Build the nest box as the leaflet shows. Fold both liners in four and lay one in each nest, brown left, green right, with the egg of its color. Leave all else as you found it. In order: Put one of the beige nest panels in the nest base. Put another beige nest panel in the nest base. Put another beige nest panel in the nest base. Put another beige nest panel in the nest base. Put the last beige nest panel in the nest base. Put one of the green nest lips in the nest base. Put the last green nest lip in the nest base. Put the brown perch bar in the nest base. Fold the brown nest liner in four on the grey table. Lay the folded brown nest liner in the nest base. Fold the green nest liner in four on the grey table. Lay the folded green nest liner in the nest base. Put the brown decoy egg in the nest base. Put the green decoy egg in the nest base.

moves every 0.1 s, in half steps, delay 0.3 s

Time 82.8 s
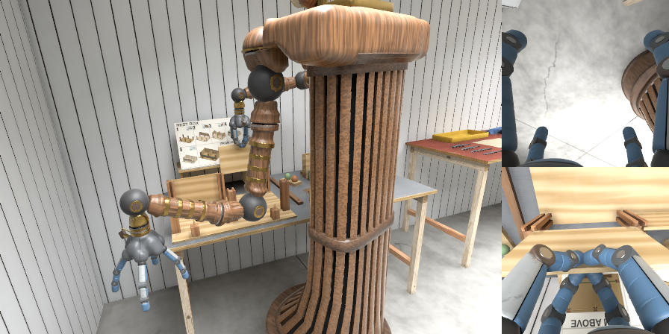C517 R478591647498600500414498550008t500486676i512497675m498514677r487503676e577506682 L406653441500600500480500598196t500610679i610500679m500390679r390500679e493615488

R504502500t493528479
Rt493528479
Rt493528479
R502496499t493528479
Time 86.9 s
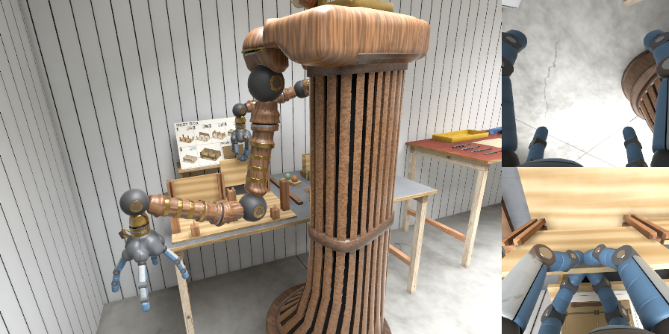C517 R478611647498600500414498550008t500486676i512497675m498514677r487503676e576518681 L406653441500600500480500598196t500610679i610500679m500390679r390500679e493615488

R504508498t493528478e497500499
R504506500t493528478
R504508500t493528478
R502508499t493528478
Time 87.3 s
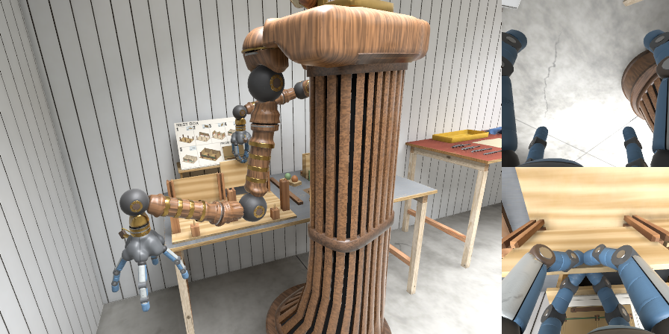C517 R478614647498600500414498550008t500486676i512497675m498514677r487503676e576519681 L406653441500600500480500598196t500610679i610500679m500390679r390500679e493615488

R502508499t493528478
R504508498t493528478
R504508498t493528478
R502508499t493528478
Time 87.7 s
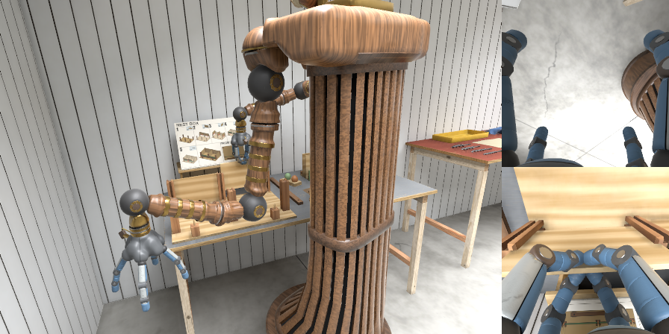C517 R478616647498600500414498550008t500486676i512496675m498514677r487503676e576520681 L406653441500600500480500598196t500610679i610500679m500390679r390500679e493614488

R502508499t493528478
R504508498t493528478
R504508498t493528478
R504508498t493528478
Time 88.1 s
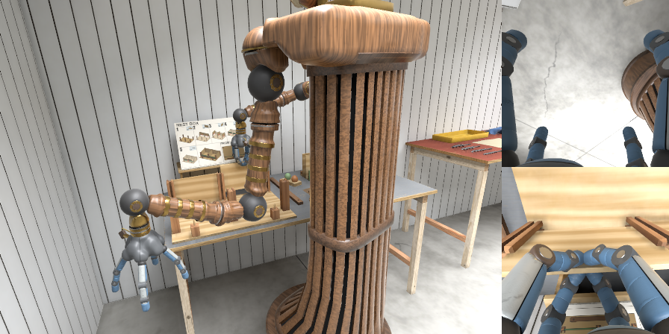C517 R478619647498600500414498550008t500486676i512497675m498514677r487503676e576522680 L406653441500600500480500598196t500610679i610500679m500390679r390500679e493614488

R504508498t493528478
R504510498t493528478
R502510499t493528478
R502508499t493528478
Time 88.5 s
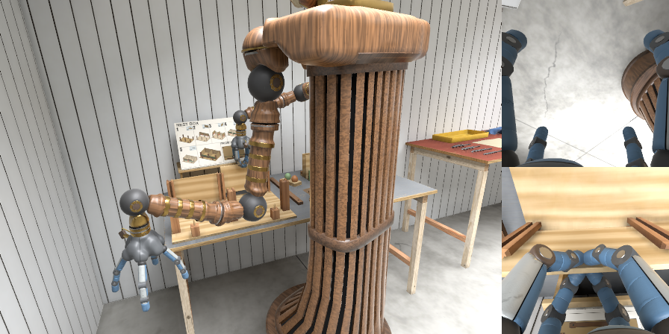C517 R478621647497600501414498550008t500486676i512497675m498514677r487503676e576524680 L406653441500600500480500598196t500610679i610500679m500390679r390500679e493614488

R504508498t493528478e495502498
R504508500t493528478e497502499
R504510498t493528478e495504498
R504510498t493528478
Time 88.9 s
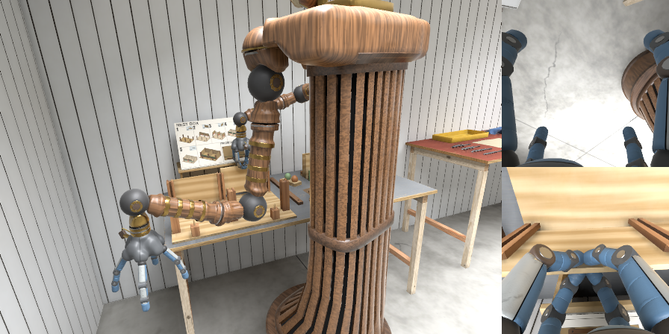C517 R478623647498600500414498550008t500486676i512497675m498514677r486503676e575525680 L406653441500600500480500598196t500610679i610500679m500390679r390500679e493614488

R502508499t493528479
R502508499t493528479
R504506498t493528478
R504504498t493528478
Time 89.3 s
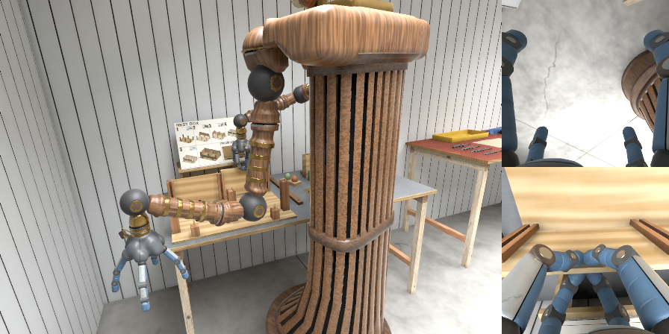C517 R478626647497600500414498550008t500486676i512497675m498514677r486503676e575526680 L406653441500600500480500598196t500610679i610500679m500390679r390500679e493615488

R504504498t493528479
R504504498t493528479
R504504498t493528479i469523474
R504504498t493528479
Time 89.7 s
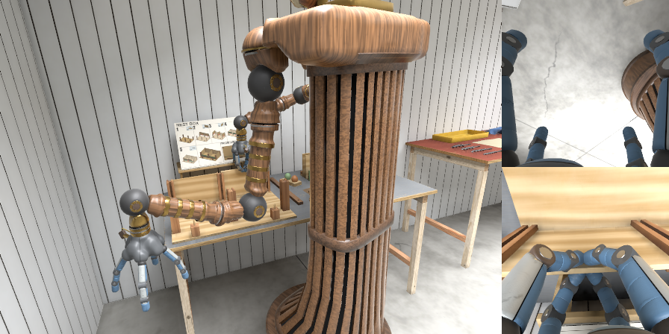C517 R478628647497600500414498550008t500486676i512497675m498514677r486503676e575527679 L406653441500600500480500598196t500610679i610500679m500390679r390500679e493615488

R504504498t493528479
R504504498t493528478
R504506498t493528478
R504508498t493528479
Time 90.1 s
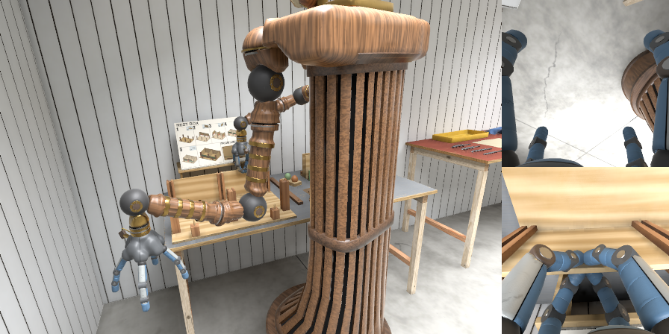C517 R478630647497600500414498550008t500486676i512497675m498514677r486503676e575528679 L406653441500600500480500598196t500610679i610500679m500390679r390500679e493615488

R502498499t493528479
Rt493528479
R504498498t493528478
Rt493528478
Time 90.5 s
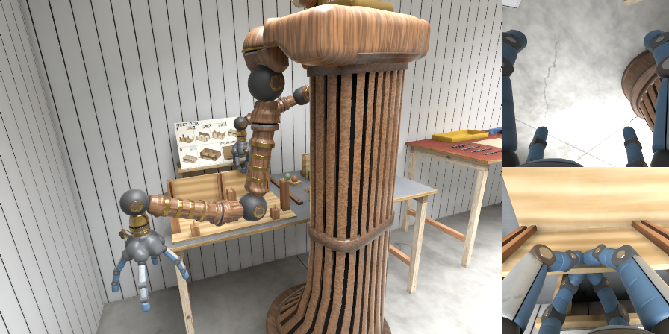C517 R478630647497600501414497550008t500486676i512497675m498514677r487503676e575528679 L406653441500600500480500598196t500610679i610500679m500390679r390500679e493615488

Rt493528479
Rt493528479
Rt497518488i479514485m512472479r524486482
Rt499503498i496503498m503495497r504497498
Rt500499500i501500500m500501500r499500500
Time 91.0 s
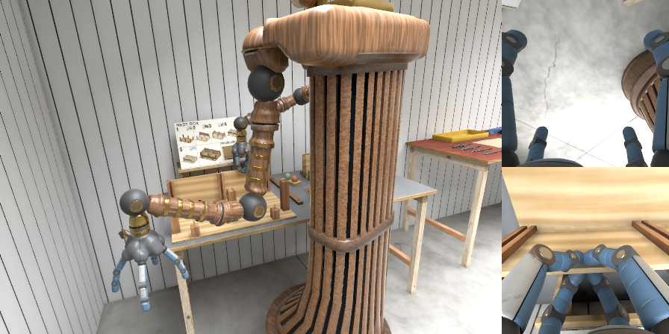C517 R478630647497600500414498550008t500486676i512497675m498514677r486503676e575528679 L406653441500600500480500598196t500610679i610500679m500390679r390500679e493615488

R504500498t500499500i501501500m501501500r499500500
Rt500499500i502501500m501501500r499499500
Rt500498499i502501500m501501499r499499499
Rt500493500i509502501m502507500r493497500
Rt500490501i512503502m503510500r490496501
Rt500493502i510503503m503510502r489495503
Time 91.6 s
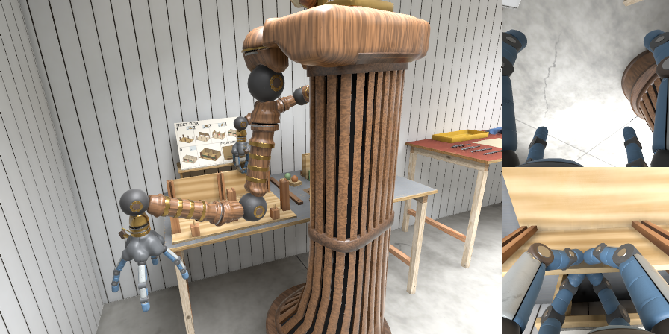C517 R478630647497600500413498550014t500483677i514496675m497517678r483504677e575528679 L406653441500600500480500598196t500610679i610500679m500390679r390500679e493615488

Rm501505501r495498502
R503496501t500500501m500501501r499500501
R503492501
R502484499
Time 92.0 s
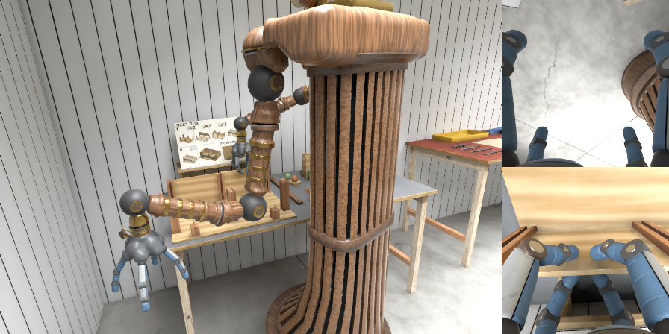C517 R478630647498600500413498550033t500474678i525499678m500526678r473500678e575528679 L406653441500600500480500598196t500610679i610500679m500390679r390500679e493615488

R504472498
R504462500
R510456502
R517454504e512474508
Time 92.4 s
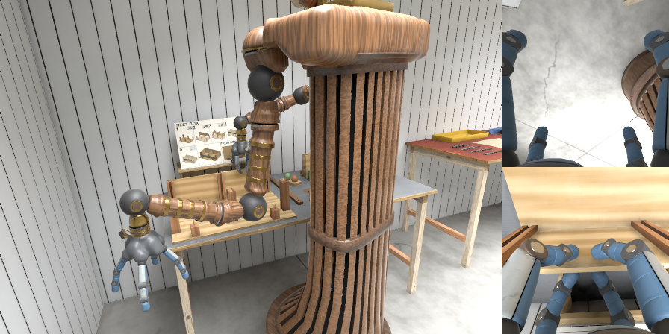C517 R478627647498600500413498550033t500474679i526499678m500526679r473500678e575528679 L406653441500600500480500598196t500610679i610500679m500390679r390500679e493615488

R522452506e517468510
R522456506e519474509
R517470504e513486505
R510482502e505492502
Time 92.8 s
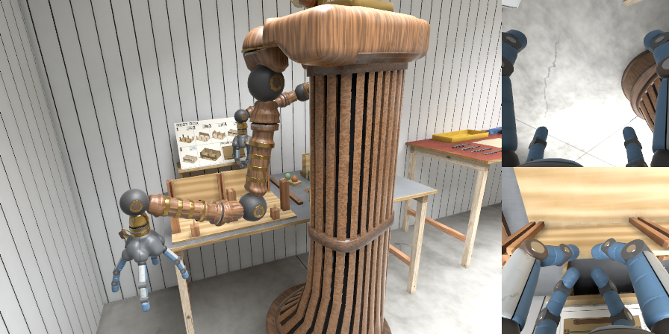C517 R481617648497600501414497550032t500474679i526499678m500526679r473500678e579521681 L406653441500600500480500598196t500610679i610500679m500390679r390500679e493614488

R505492502e498492501
Re496496500
hold
hold
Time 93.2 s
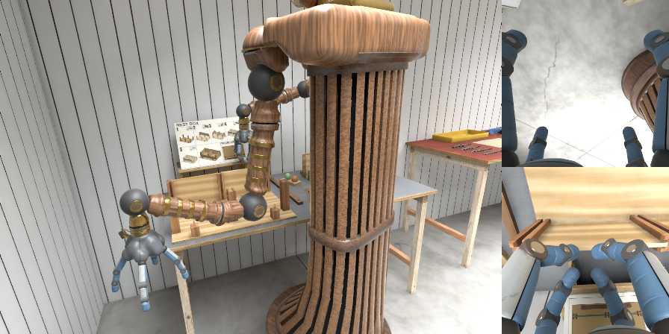C517 R483612649497600500414497550032t500474679i526499678m500526679r473500678e581518682 L406653441500600500480500598196t500610679i610500679m500390679r390500679e493614488

R506498500
R510498502
R520498507
R533498512
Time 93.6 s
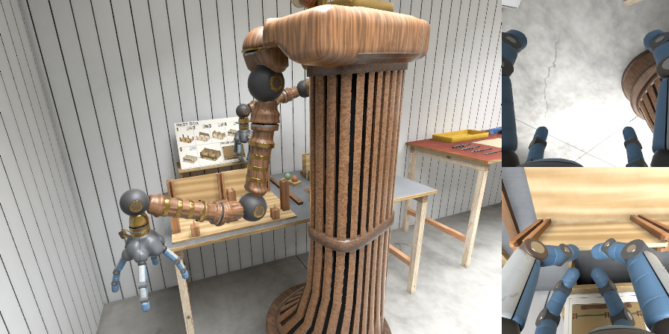C517 R483612649497600500413498550032t500474679i526499678m500526679r473500678e581518682 L406653441500600500480500598196t500610679i610500679m500390679r390500679e493615488

R552498519500498500500
R570500527
R586500533499498498500e581490511
R596498537e588486508
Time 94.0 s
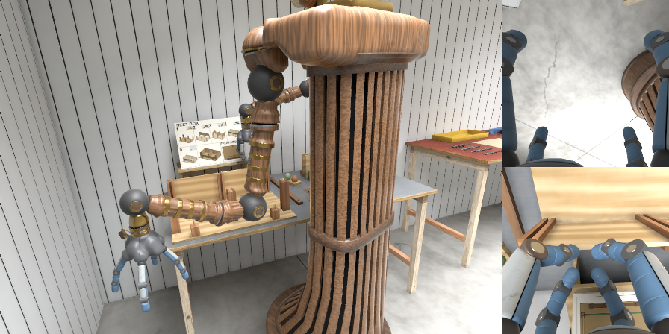C517 R488612651497600501413497550032t500474679i526499678m500526679r473500678e585518683 L406653441500600500480500598196t500610679i610500679m500390679r390500679e493615488

R600496540e597486504
R604498541499498498500e604486499
R604500541e600480495
R604500541499498498500
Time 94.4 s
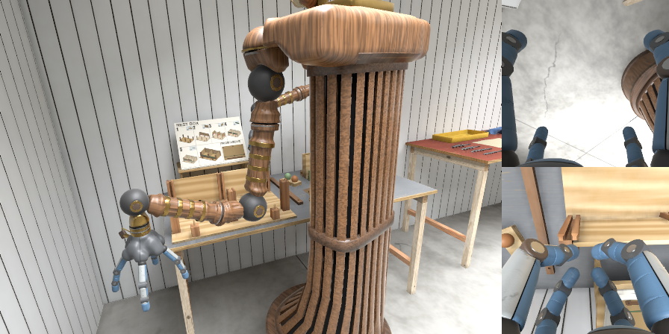C517 R507612658498600500413498549032t500474679i526499678m500526679r473500678e603516686 L406653441500600500480500598196t500610679i610500679m500390679r390500679e493614488

R605498543
R605498543499498498500e599482478
R602498541e591474474
R603498543
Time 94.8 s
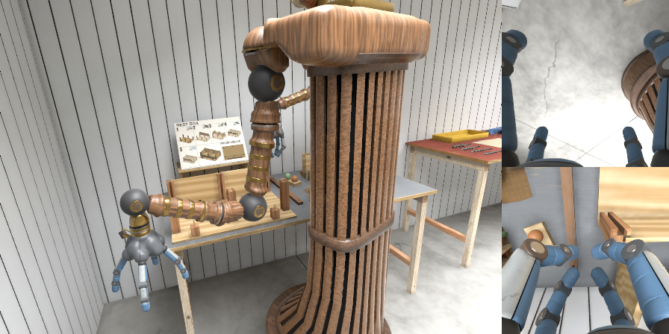C517 R530612667498600500412498547032t500474679i526499678m500526679r473500678e626512684 L406653441500600500480500598196t500610679i610500679m500390679r390500679e493615488

R601500544
R602500546499498498500e578480465
R601500549e575478462
R599500549501500497500e568480460
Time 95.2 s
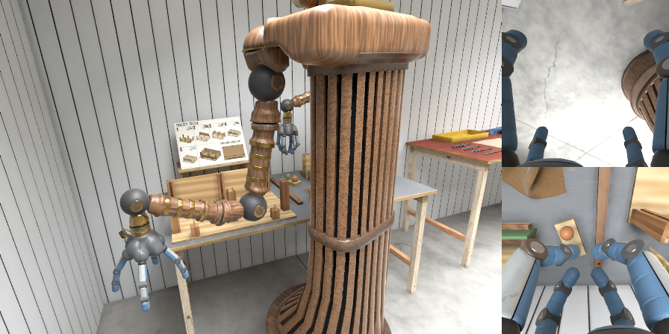C517 R552612677499600500412499547032t500474679i526499678m500526679r473500678e649508678 L406653441500600500480500598196t500610679i610500679m500390679r390500679e493614488

R597500550e567482459
R598500552e560486457 Le500502500
R598502552e557490456
R597502550e550492459 Le498506501
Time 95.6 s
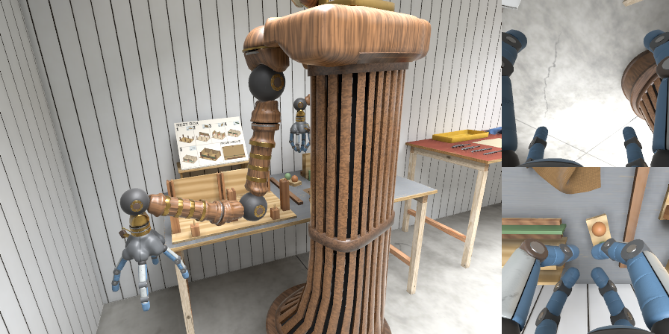C517 R574612688500600500411500546032t500474679i526499678m500526679r473500678e667503669 L406653441500600500480500598196t500610679i610500679m500390679r390500679e493614488

R595498551e545492462
R596498553e541492463
R597504550500500500500e535496466
R597500550e529494470
